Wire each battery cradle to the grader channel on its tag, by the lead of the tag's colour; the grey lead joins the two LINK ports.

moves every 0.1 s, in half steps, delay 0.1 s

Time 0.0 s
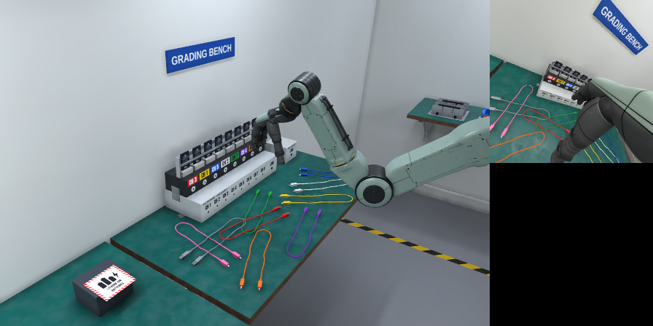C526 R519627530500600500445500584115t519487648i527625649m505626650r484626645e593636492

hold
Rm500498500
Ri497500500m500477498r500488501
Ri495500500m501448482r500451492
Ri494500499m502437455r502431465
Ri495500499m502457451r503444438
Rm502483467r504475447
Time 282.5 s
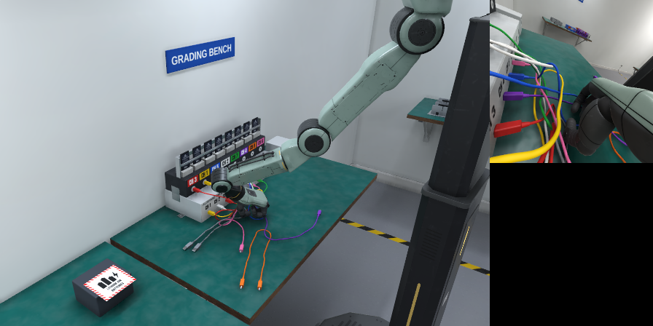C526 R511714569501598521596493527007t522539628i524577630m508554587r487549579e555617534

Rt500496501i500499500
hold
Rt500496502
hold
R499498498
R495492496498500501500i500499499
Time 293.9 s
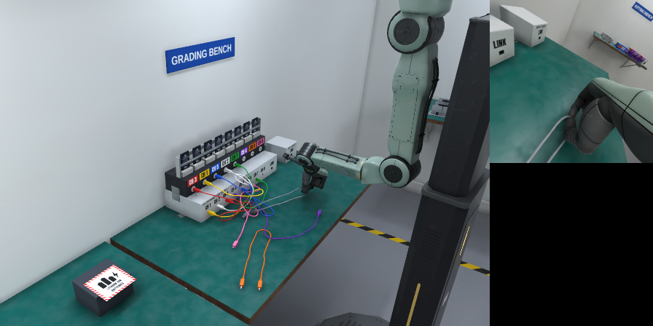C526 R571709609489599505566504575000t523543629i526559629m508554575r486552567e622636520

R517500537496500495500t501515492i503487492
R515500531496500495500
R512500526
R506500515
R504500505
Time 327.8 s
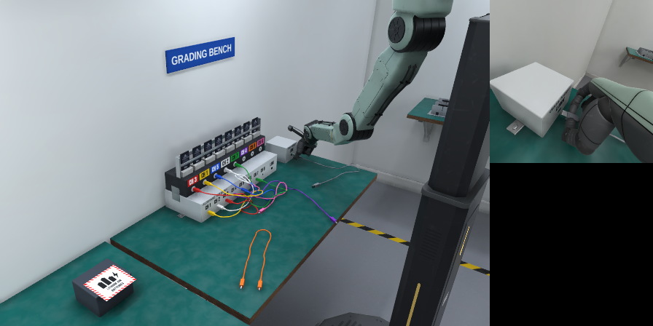C526 R569708689467593514545502589001t523540629i527568631m508554576r486552567e600623575

hold
hold
R499500498495512494500
R497500500490526487500
R495498504490530483500t501507497r500500501
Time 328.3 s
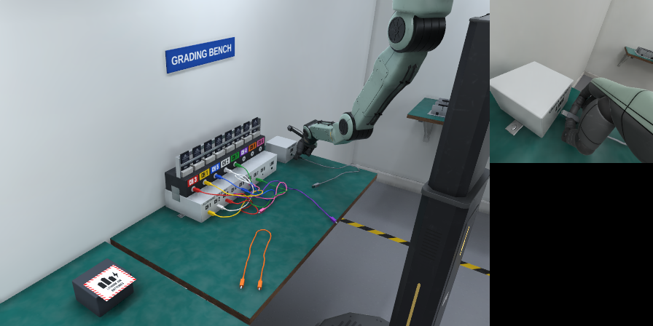C526 R569709689469594514548503588002t523540629i524568631m508554575r486552567e599622576

R495498504488528481500t501509496i502491495m500500501
R494498502488526484500t501511495i502489494
R494498502492518489500t502513494i503487493
R494498505t502514493i503486492
R492498503499502498500t501511495i501489494m500500499
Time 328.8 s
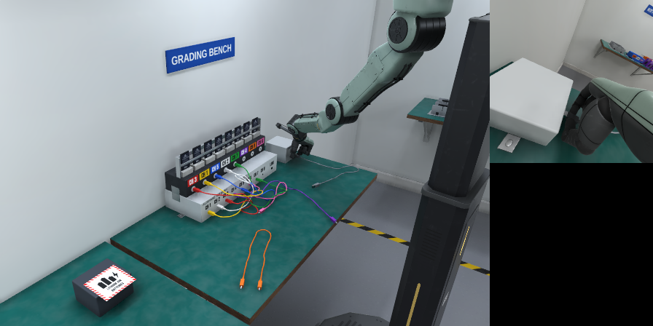C526 R569709689485598511568502573001t523540629i525568631m508554576r486552568e589611588

R492498503t501506497i499493496r500500499
hold
Rt502507497
hold
Rt502509496i501491495m500500501r500500501
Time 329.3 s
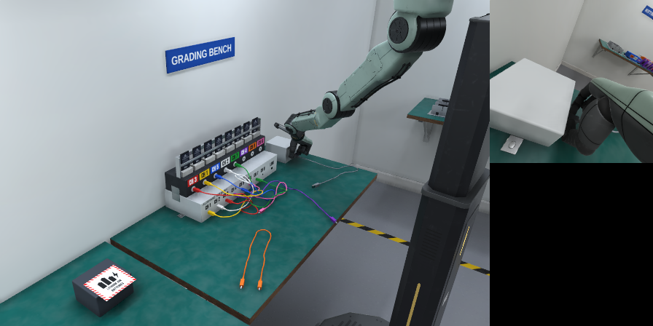C526 R568709690486598510569502572002t523540629i525567631m508554575r486552567e587608591

Rt502511495i501489493
R506500498t502513494i502488492
R514500492t502514494i503487492
R513500490t502511495i502489494m500500499
Rt501507497i500493496r500500499
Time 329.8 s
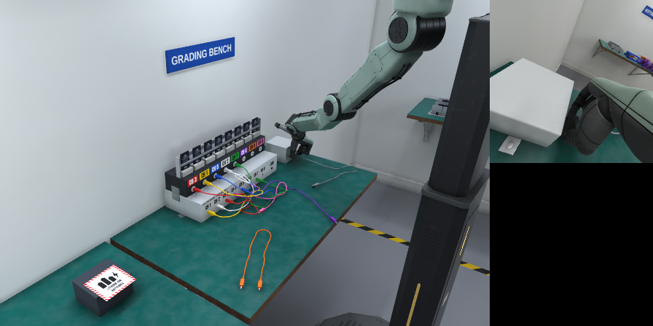C526 R569708689486598510569502573001t523540629i526567631m508554576r486552568e588611589

hold
R500500500
hold
hold
R500500500506492508500
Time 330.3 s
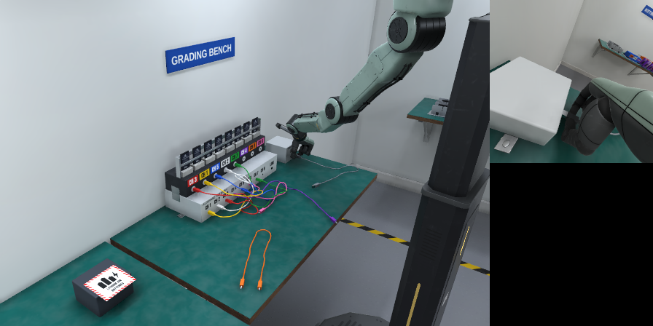C526 R570708689486598510569502572002t523540629i524567631m508554575r486552567e589612587

R500500500513482518500
R500500497516478521500t501508497i502492496m500500501r500500501
R500498500517478522500t501510496i502490495
R501500502515478524500t501511495i502489494
R500502503516480521500t501513494i502487492
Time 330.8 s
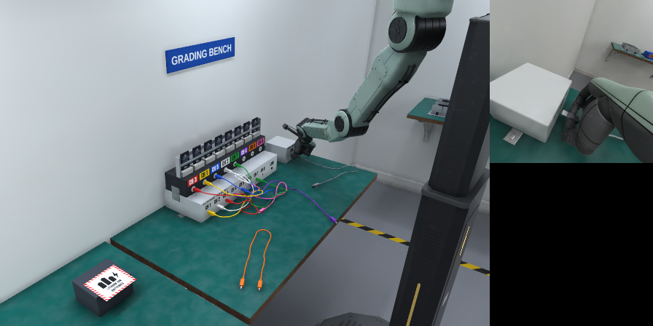C526 R569708689470594517557503582002t523540629i525567631m508554576r486552567e597621577

R496500505510488513500t502515493i503486491
R494498505
R492498506t501512494i502488493
R492502503t500507497i501492496m500500499r500500499
hold
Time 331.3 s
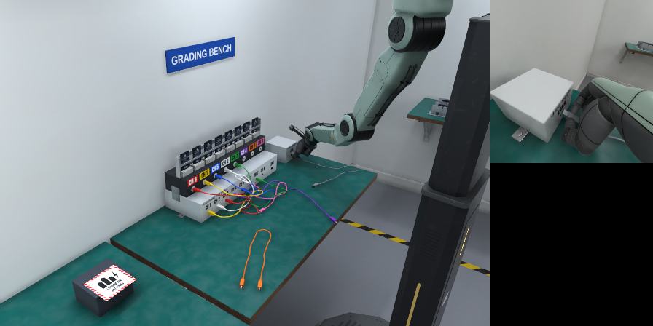C526 R567708690459589520548503588001t524540628i524567631m508554576r486552568e601623575

Rt501509496i502491495
Rt501511496i502489494
Rt502512495i503488493m500500501r500500501
R498498501t502514493i503486491
R508498494
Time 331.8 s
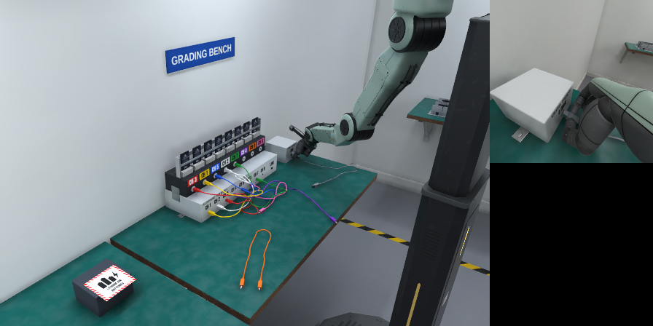C526 R567708690459589520548503588001t523540628i525567631m508554575r486552567e601623575

R518496487t502514493
R522488483t502512495i500488493
R522480483t501507497i499492495m500500499r500500499
R518480487t501506498i500493496
R511484492
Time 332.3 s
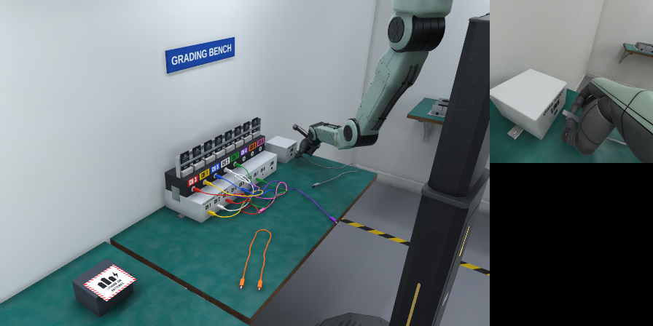C526 R571705687459589520548503588001t523540628i524567631m508554576r486552567e604627569

hold
R500498500
hold
hold
R494506505496504491500
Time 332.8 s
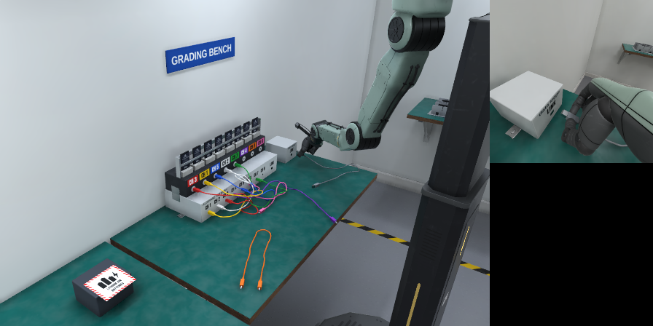C526 R573703686459589520548503588002t523540629i525567631m508554575r486552567e605628566

R487514510490508483500
R484516512487510480500t501508497m500500501r500500501
R483518510486510478500t501507497
R484512512491508484500t501508497i502492496
R486506511497504492500t501510496i502490495
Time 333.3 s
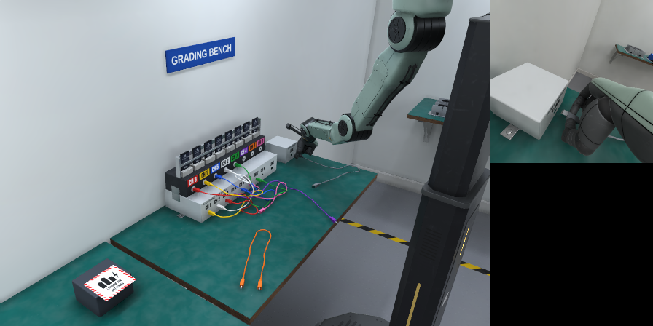C526 R570707688473595514554503584002t523540629i525567631m508554576r486552567e598622576

R488502507t501509496i502491495
R490498507t501507497i501493496
R492500506
R492500506
Rt501508497i501492496
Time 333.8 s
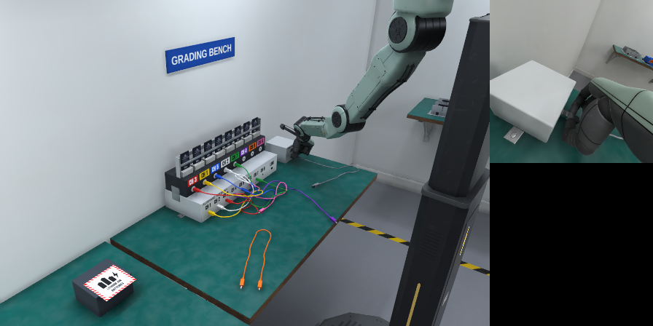C526 R568709690477596513556502583002t523540628i525567631m508554576r486552568e594617582

Rt502510496i502490495
Rt503511496i502489494
Rt503513495i502488493
Rt503515493i502486491
R505498496
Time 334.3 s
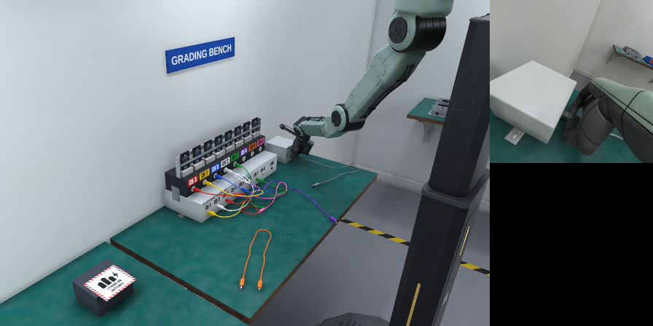C526 R567709690477596513556502583001t522540628i525568631m508554576r486552568e594617582

R511498492i502485491
R510498493t503512495i500487492
Rt502508497i499491495m500500499r500500499
R502500499t502506498i499493496
hold
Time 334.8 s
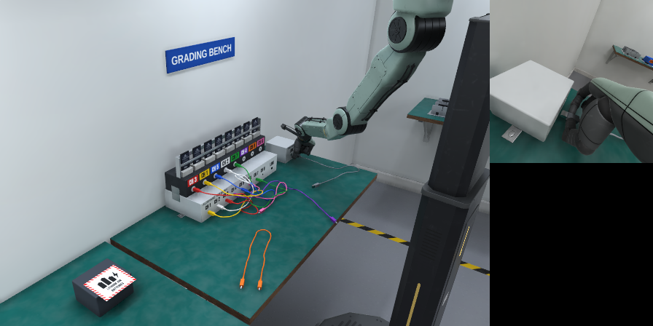C526 R569708689477596513556502583001t523540629i526568631m508554576r486552567e595619580

hold
hold
R499500498507494510500
R497500502512490516500
R495500504508492511500t501507497m500500501r500500501
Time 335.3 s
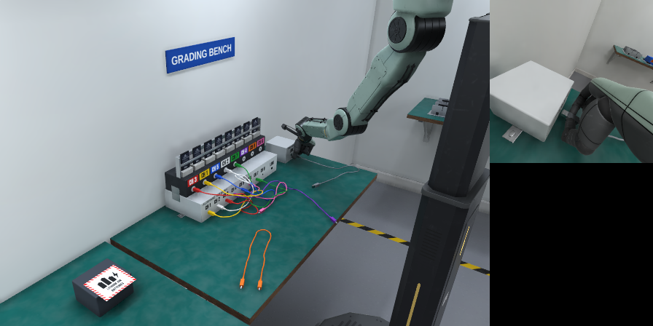C526 R569708689474595515554502584002t523540629i524568631m508554575r486552567e597620578

R494498505
R494500505501500502500
R494502505
R495500504
Rt502509496i502491495
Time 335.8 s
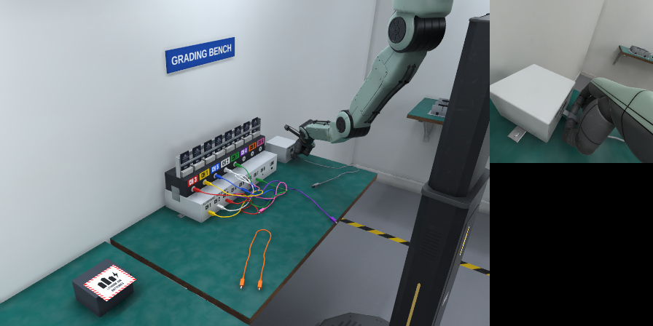C526 R567709690468593517552502586002t523540629i524568631m508554576r486552568e598621578

Rt502510495i502490494
Rt502512495i502488494
R497498502t503514494i503486492
R505498496
R511498492
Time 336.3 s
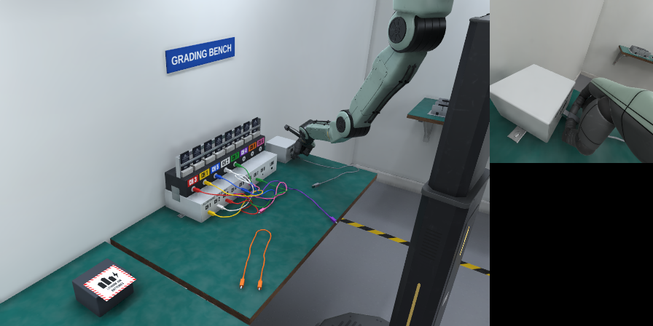C526 R567708690468593517552502586001t523540628i525567631m508554576r486552568e598621578

R510498493t502513494i502488493
R505498496t501508496i501492495m500500499r500500499
Rt501506497i500493496
hold
hold
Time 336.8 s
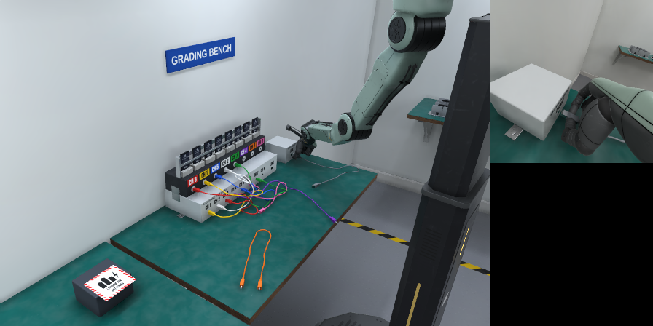C526 R569708689468593517551502586002t523540628i526567631m508554575r486552567e599623575

hold
R502500496488512484500
R507500492476526468500
R503498498483522473500t501508497m500500501r500500501
R497498502493510488500t501510496i501491495
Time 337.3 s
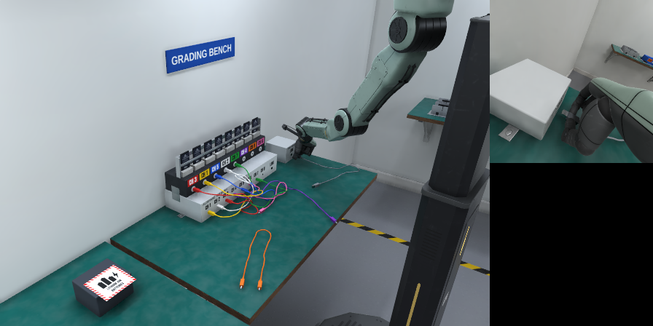C526 R570708688480597512560502580002t524539628i525567631m508554575r486552567e594618581

R494498502
R495496504t501507498i501494497
R497500502
hold
hold
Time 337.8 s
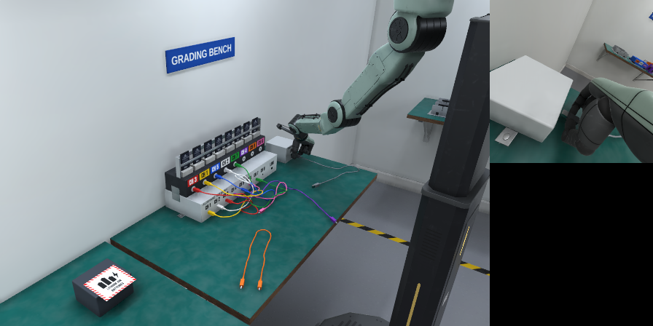C526 R570708688486599509563501578002t523539629i525567631m508554576r486552568e591614585

hold
R498498501494500505500
R496498505489500508500t501511495i502490494
R498498507489500508500t502516492i503486491
R497500502491500504500t502514493i503487492
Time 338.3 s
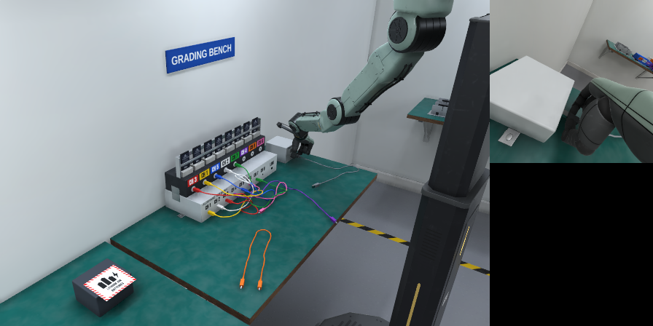C526 R569708689483598505563507577002t523540629i525567631m508554576r486552568e590612588

R496500501500500497500
R496500501511500492500i501486492
R496500498517500490500
R496498498519500488500t502515493i499485491
R497500500516500488500t503519491i500482488
